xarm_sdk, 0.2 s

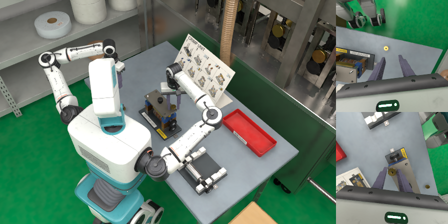R 455 -46 178, 0 0 -100, -63 78 0, 37. L 400 305 192, 0 0 -100, -4 100 0, 49. Base. Camera -440 -624 1422, 53 36 -77, 57 -82 0
right.set_servo_cartesian([454.6, -45.6, 177.9, -179.9, 0.0, -141.1])
right.set_gripper_position(249)
left.set_servo_cartesian([400.0, 304.8, 192.1, -179.8, 0.2, -177.8])
left.set_gripper_position(325)
base.move(0.0, 0.0, 0.0)

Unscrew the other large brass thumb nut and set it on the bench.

right.set_servo_cartesian([454.6, -45.6, 178.9, -179.9, 0.0, -168.1])
left.set_servo_cartesian([400.1, 304.5, 192.1, -179.8, 0.2, -177.8])
base.move(-0.2, 0.0, 0.0)
